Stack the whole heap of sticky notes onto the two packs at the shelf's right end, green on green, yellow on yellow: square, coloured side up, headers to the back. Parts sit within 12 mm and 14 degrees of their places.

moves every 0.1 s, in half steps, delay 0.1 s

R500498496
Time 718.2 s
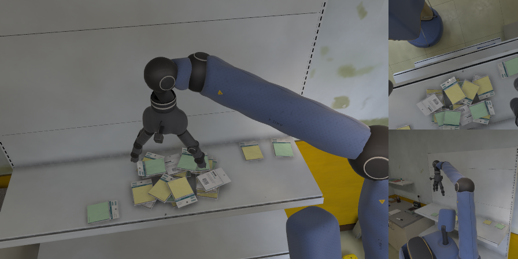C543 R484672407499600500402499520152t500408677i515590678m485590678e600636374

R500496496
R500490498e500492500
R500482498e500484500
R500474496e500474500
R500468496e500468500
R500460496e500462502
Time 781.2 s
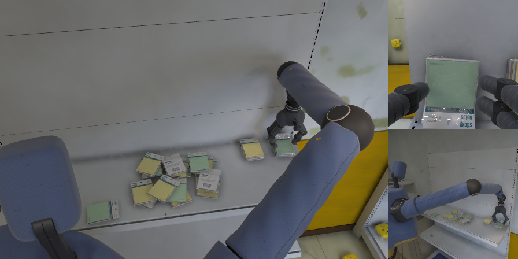C543 R598756508500600500400500494063t500456676i515542678m485542678e592641399

R449476487
R428484480
R412486477498498500500e492486499
R400492472e492488501
R390496471500498500500e494494503
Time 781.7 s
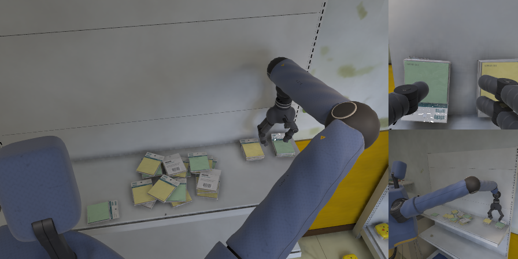C543 R584751504500600500400500493063t500456676i515542678m485542678e592636397

R387502468500498500500e493498505
R383504468
R381506468500498500500
R379508467
R381508468498498500500e475504526
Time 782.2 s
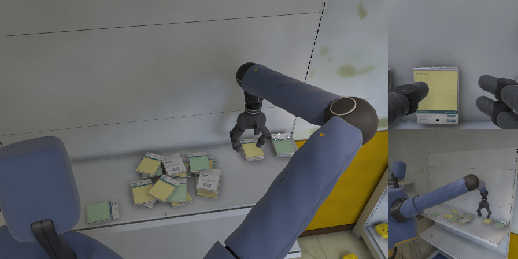C543 R555752497502600501400502492063t500456676i515542678m485542678e590633397

R381510468e471502529
R385510468e471504529
R391510469500498502500e471508529
R398510471e471510529
R408508474500498500500
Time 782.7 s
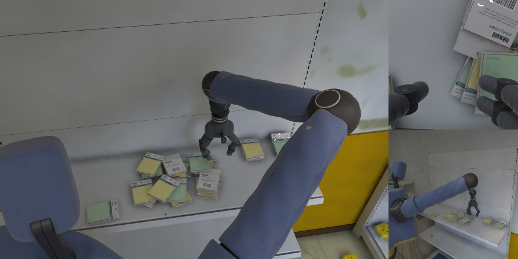C543 R524755489502600500400503490063t500456676i515542678m485542678e582633404

R422506478
R440504482
R463510488
R486516495
R498516498
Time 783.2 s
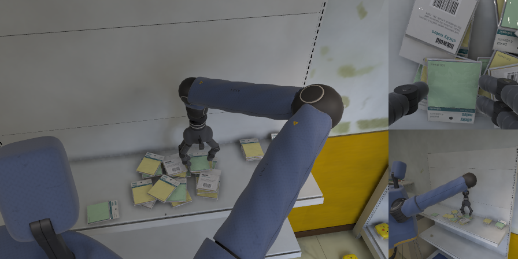C543 R506757484503600501401503490063t500456676i515542678m485542678e576634410

R500510500
R498504500
R496500498500498500500
hold
R496500498500500500500t500501501
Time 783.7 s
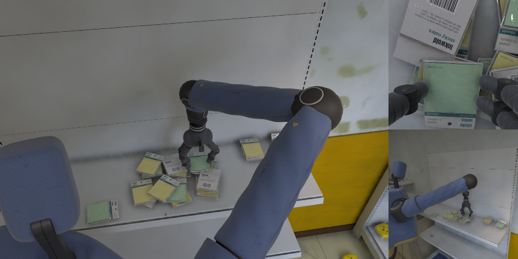C543 R507760484502600500401502489064t500456676i515542678m485542678e576636411

Rt500504500m500496500
Rt500512500m500488500
Rt500512500
Rt500507500m500494500
Rt500503499i500495500m500497499
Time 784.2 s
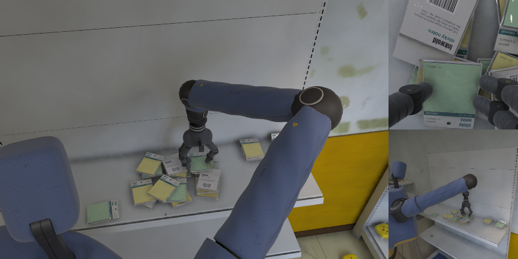C543 R506760484502600500401502489055t500462677i515543678m485537678e576636411

Rt500505498i500493499m500495498
Rt500506498i500493499
Rt500507498m500494499
Rt500508498i500494499
hold
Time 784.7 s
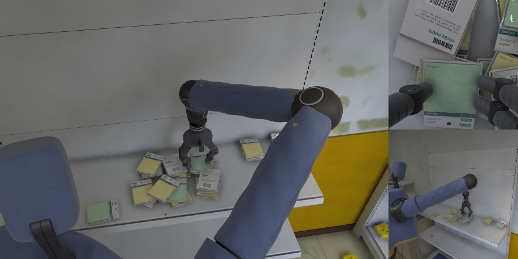C543 R506760484502600500401502489053t500463676i515538677m485537678e576636411

Rt500509499i500494500m500492499
R496500500
R496496500
R498492498
R498486498
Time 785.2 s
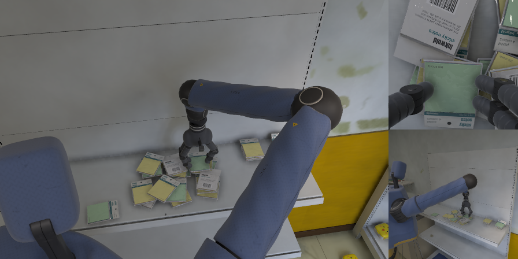C543 R506760484502600500401502489052t500463677i515538678m485537678e576636411

R496476498e496486496
R498470498
R521470496
R547476495
R573482493
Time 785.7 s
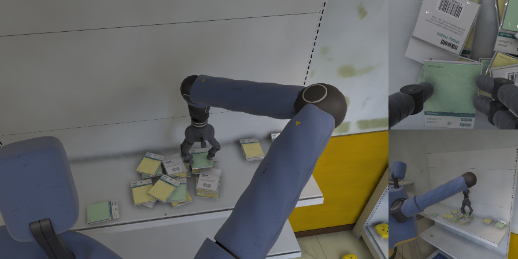C543 R510754484502600500401502489052t500463677i515538678m485537678e577632408

R589488491500502500500e548498459
R601490492e553500453
R605490493500502500500e553504451
R611494493e551508451
R615496496500502500500e549508451
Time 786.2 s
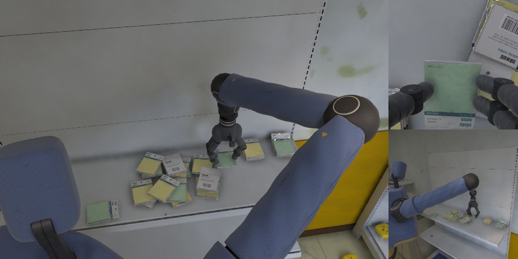C543 R536752482501600500400501490052t500463677i515538678m485537678e590632396

R619498498e545510454
R619500500500502500500e538512462
R616502506e531516471
R613502514e522514480
R602504523500502498500
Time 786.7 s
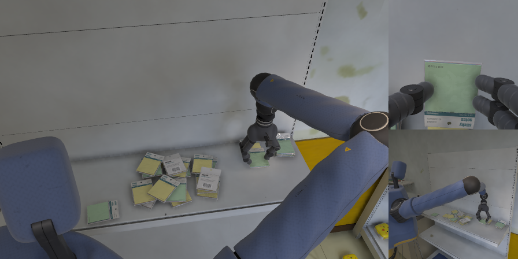C543 R569752482500600500400500491052t500463677i515538678m485537678e602634384

R591504532
R577504548500502498500
R564506561
R549506571e462522560
R539506574502502498500e455522566
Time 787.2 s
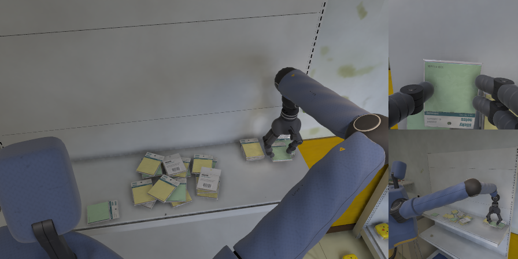C543 R592755494500600499400500493052t500463677i515538678m485537678e601638387

R527504567
R517504552
R505506531
R499508510
R498506500
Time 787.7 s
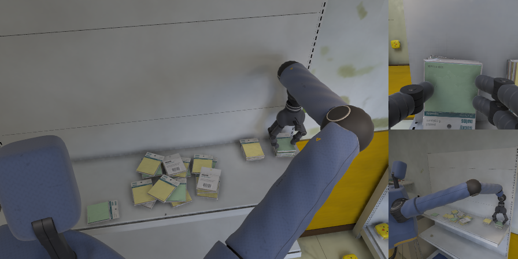C543 R598757508500600500400500494052t500463677i515538678m485537678e592642399

R496504498
hold
R494502499
hold
hold
hold
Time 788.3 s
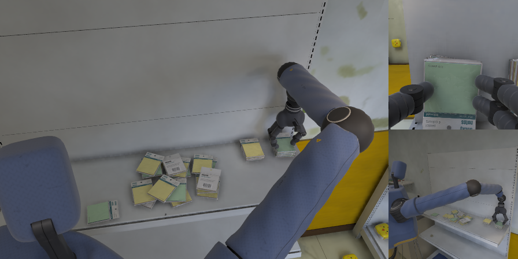C543 R598758508500600500400500494052t500463677i515537678m485537678e593643400

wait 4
Rt500509498i500495499
R496498498t500504499i500498500m500496499
R496496498t500497500i500502500m500502500
R496490498t500494500i500504500m500505500
R494482497t500493500i500505500
R494472497
R496466498t500498500
R494462497500498500500
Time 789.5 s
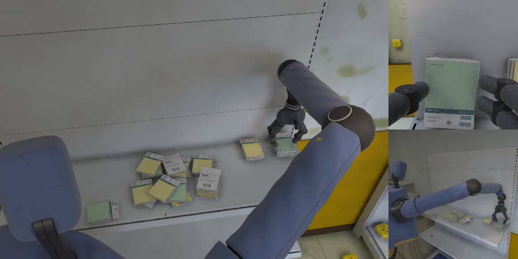C543 R598754508500600500400500494063t500456677i515542678m485542678e592641399

R481466494498484500500
R463472490498468500500
R447478489500456500500e484474502
R435480485500448500500
R428486480500440500500
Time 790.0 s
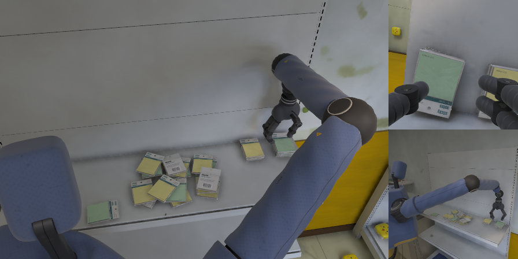C543 R590748506500600500405500468063t500456677i515542678m485542678e590635398

R422488480500434500500
R418494479500430500500e494494503
R414494479500430500500e493498505
R410500479498428502500
R408500478498428502500
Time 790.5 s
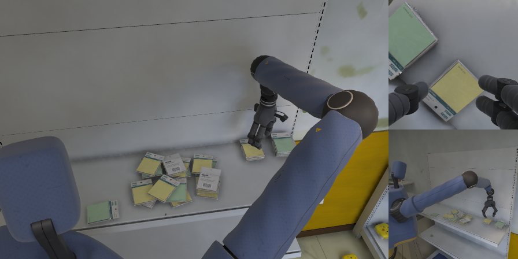C543 R569746501501600501442501419063t500456677i515542678m485542678e588628396

R406502478500426500500e491502511
R404500476500426500500e493506511
R406504476500426502500e480496516
R406504478500426502500e470484517
R406506478500424502500e466482519
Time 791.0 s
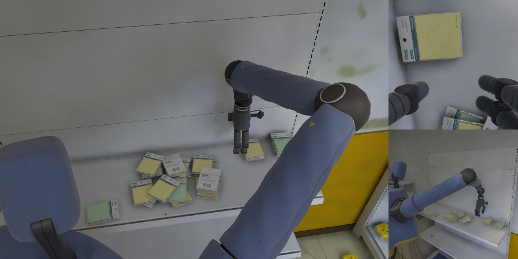C543 R545747496500600501507500400063t500456677i515542678m485542678e584625398

R404506476500424502500
R404508476500426500500
R406508476500426500500
R406508478500426502500
R410508479500428502500e451484523
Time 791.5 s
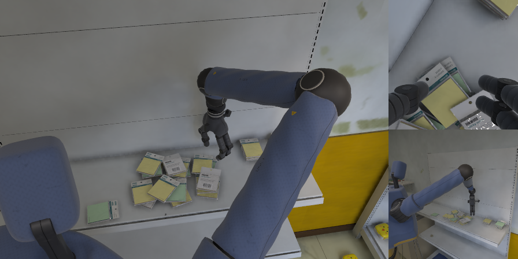C543 R520750491500600501570500429063t500456677i515542678m485542678e573618403

R412510479500428502500e447482523
R412510479500428502500
R418510479500432500500
R422510480500434500500
R427512482500438502500
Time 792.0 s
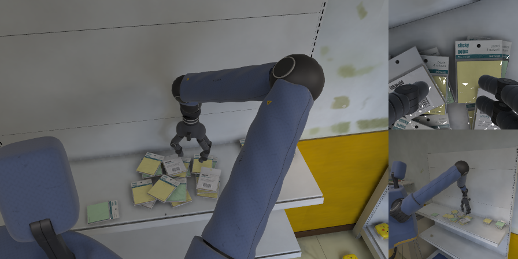C543 R497753486500600500599500487063t500456677i515542678m485542678e559613409

R433512483500442502500
R445512486500450502500
R455514489500462500500e464498516
R475516493500480500500
R488516495
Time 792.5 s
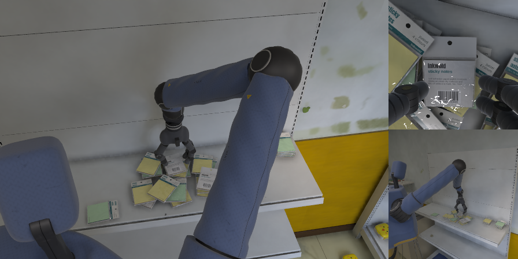C543 R483757483500600500595500532063t500456677i515542678m485542678e547610413

R496514498500500502500
R498512498
R498506500500500500500
hold
hold
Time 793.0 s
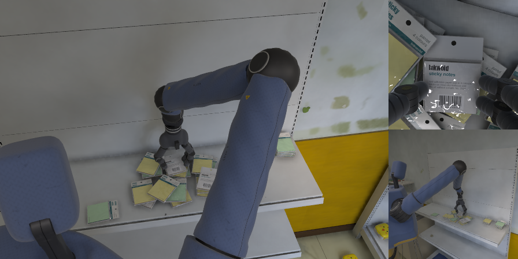C543 R482761483499600500594501533064t500456677i515542678m485542678e547612415

R496498498
Rt500501500
hold
hold
hold
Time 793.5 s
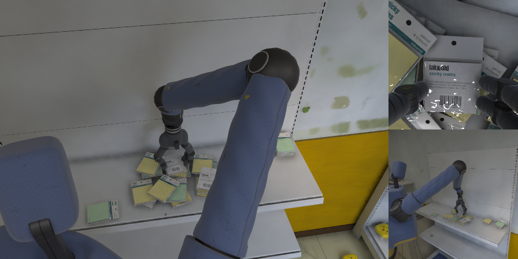C543 R482761483499600500595501533063t500456677i515542678m485542678e547612415

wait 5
Rt500509500i500492500
R496500500t500512500i500488500
Rt500512500i500501500
R496502498t500503499i500497499m500494499
Rt500504498i500495499m500492499
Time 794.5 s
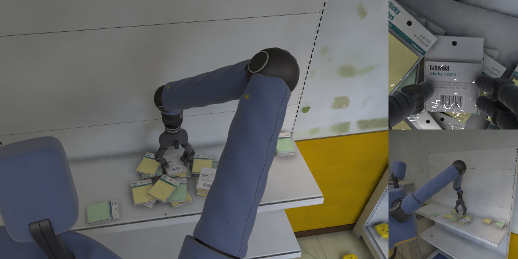C543 R482760483499600500595501533053t500465677i515539678m485542678e546612415

R498502498t500504498m500492499
R496500498i500493499m500493499
R496496498t500507498
R496492498t500508498i500493499m500493499
R496484498t500509498i500492499m500493499
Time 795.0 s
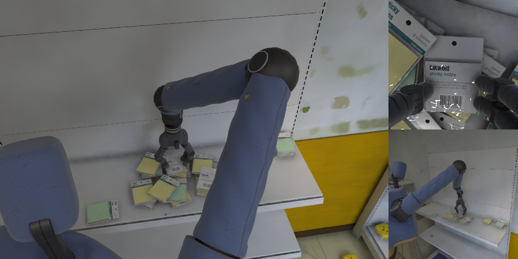C543 R482760483500600500595500533052t500463676i515538678m485538677e546612415

R496476498
R498470498500502500500
R510472501500514500500
R522476504500530500500
R533482507500544500500
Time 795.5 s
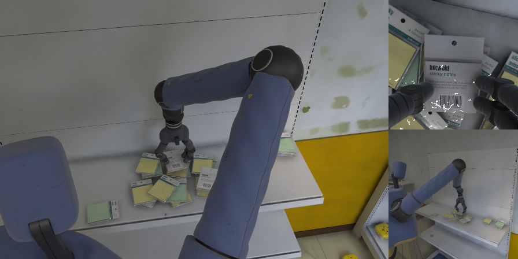C543 R484754483499600500597501526052t500463676i515538678m485538678e548609412

R539484508500554500500
R545488509500560500500e537514492
R549490509500562498500e537516492
R553492510500566498500e541524492
R555496510500568498500e543528492
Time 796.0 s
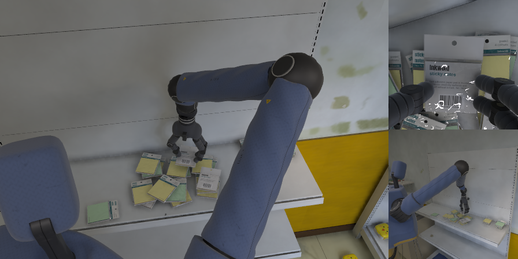C543 R497751485499600500596501474052t500463676i515538678m485538678e558612409

R559496512500570500500e543528492
R559498512500570500500
R561500510500572498500
R561500510500572498500
R559498512500572498500
